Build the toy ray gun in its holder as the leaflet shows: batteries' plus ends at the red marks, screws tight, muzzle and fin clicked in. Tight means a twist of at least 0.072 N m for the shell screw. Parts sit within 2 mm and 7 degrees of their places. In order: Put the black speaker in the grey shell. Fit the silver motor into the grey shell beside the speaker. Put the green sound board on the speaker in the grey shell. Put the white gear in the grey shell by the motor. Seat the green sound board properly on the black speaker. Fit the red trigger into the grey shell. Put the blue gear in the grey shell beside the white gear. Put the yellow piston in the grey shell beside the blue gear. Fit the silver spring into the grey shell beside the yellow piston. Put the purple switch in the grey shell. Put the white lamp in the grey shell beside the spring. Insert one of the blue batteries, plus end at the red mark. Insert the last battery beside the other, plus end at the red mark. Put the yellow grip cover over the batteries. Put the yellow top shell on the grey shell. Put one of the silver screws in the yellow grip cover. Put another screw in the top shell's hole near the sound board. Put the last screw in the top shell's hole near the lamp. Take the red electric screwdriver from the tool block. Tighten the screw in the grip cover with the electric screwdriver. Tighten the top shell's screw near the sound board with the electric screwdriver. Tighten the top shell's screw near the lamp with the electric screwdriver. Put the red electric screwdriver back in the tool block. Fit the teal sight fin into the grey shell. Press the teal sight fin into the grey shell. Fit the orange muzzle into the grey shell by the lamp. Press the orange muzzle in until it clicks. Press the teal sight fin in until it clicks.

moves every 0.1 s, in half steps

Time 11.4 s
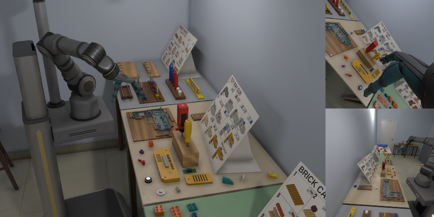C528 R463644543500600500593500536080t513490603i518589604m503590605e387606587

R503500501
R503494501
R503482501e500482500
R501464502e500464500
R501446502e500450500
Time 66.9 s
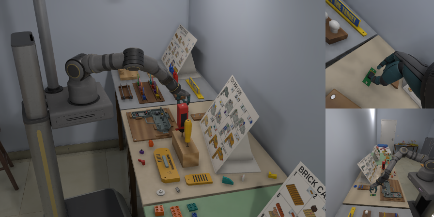C528 R526716670498599511598499522015t513520605i513559606m505536562e467626602

hold
hold
hold
Rt500499500i500501500m500500501
Rt500493501i501509501m500501510
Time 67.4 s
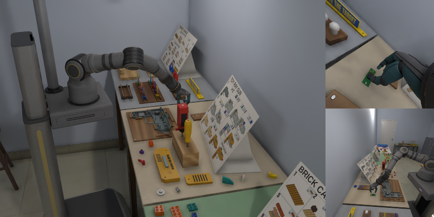C528 R526716670498599511598500522016t513519605i513560606m505536562e467626602

Rt500482501i503519501m499512530
Rt500474499i504523500m498532540
Rt500476497i505519498m500549532
Ri505513497m501539515
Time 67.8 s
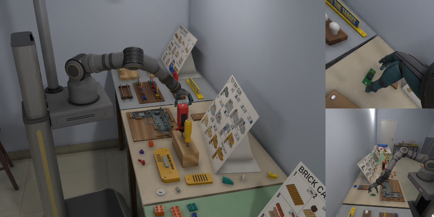C528 R526716670498599511598500522071t512494604i518584606m504572605e467626602

Rm502524502
Rm501512500
hold
hold
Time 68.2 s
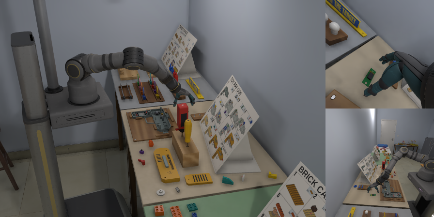C528 R526716670498599511598500522080t512490603i520589604m505589605e467626602

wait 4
Re498478518
Re496460537
Re494446555
Re491446562
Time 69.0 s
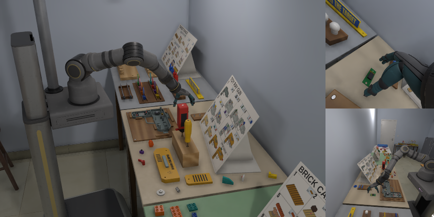C528 R526716670498599511598500522080t512490603i520589604m505590606e466621606

R502496499500494500500t500510502i500491502m500496500e489452556
R503492498499476498500t500516502i500486502m500490500e490464538
R504492499497458499500t500517501i500485501m500489500e490474528
R503494501496444498500t500512500i500489500m500489500e490476538
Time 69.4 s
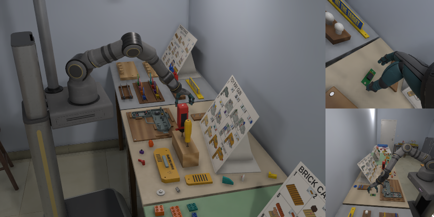C528 R526715670498599511596499529068t512500605i520579606m505583606e465614614

R504498502496436498500t500511500i500491500m500489500
R504496502498432497500t500512500i500489500m500488500
R504494502498432497500t500507500i500489500m500488500
R503496501496432498500t500505500i500495500m500488500
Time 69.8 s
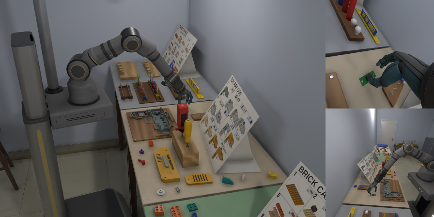C528 R527715671496600507576499565038t512515605i520564606m505568606e463612623

R501498502496432498500t500503500i500495500m500494500
R500500500495430496500t500503500m500494500
R502500499497432495500t500501500i500498500m500499500e513534513
R502500499498432497500t501504499i500496499m500496499
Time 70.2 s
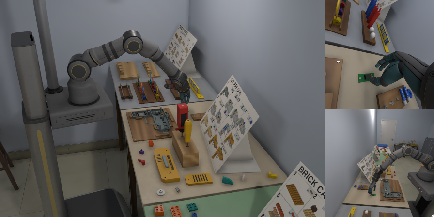C528 R527715671496600503544499590029t512518605i520559606m505560606e465616626

R501500502499432496500t500501500i500499500m500499500
R501500502499432496500t500501500m500499500
R502500499499432496500i500501500
R503500501499434496500
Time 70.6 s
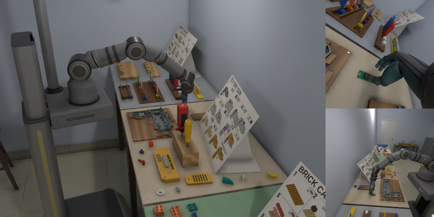C528 R528715671498600501506499600026t513519604i520558606m505559606e468624628

R502500499499442496500
hold
R499500498499482498500
hold
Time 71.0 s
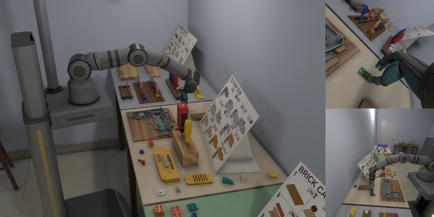C528 R528715671500600500481500598027t513519605i520559605m505559606e469632629

hold
hold
R496522498500498500500
R493542493500496500500
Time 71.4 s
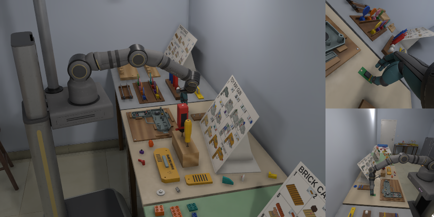C528 R528716671500600500480500598027t513519605i520559605m505559606e469632629

R493552493500496500500
R496546493
R498530497
hold
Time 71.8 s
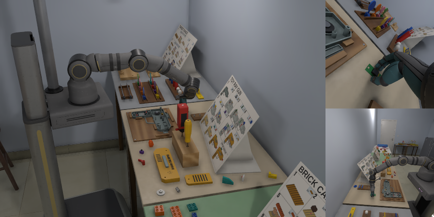C528 R527724670500600500478500598027t513519605i520559605m505559606e470638629

hold
Rt500503500i500497500m500497500
Rt500505500i500495500m500494500
Rt500505500i500495500
